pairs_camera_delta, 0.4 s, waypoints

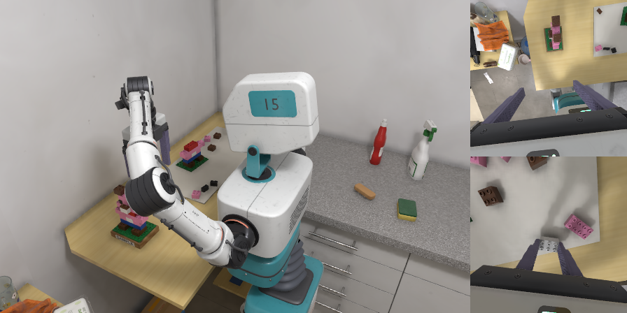R 50 -68 1869, 11 90 42, 80 -33 50, 46. L -240 46 1074, 0 84 55, 46 -49 74, 128. Base. Camera 1004, 0 -84 -55

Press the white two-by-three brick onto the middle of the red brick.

R: position x=-84 y=-19 z=-66 rotation rx=+0.0 ry=-29.1 rz=-18.9 grip=-10 | L: position x=+0 y=+0 z=+0 | base forward=+0 left=+0 turn_left=+0.0
